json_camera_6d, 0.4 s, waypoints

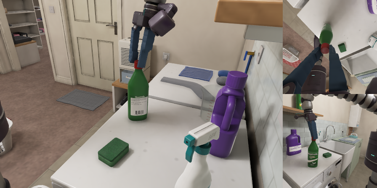R -3 -115 725, -21 92 32, 66 38 -65, 34. Camera 500, 3 -88 -47
{"arm": {"position": [-0.003, -0.115, 0.725], "rotation": [0.722, -0.069, 0.688, 0.657, 0.376, -0.653], "gripper": 0.034}}

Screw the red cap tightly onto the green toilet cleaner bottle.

{"arm": {"position": [-0.003, -0.115, 0.726], "rotation": [0.722, -0.068, 0.689, 0.658, 0.377, -0.652], "gripper": 0.057}}
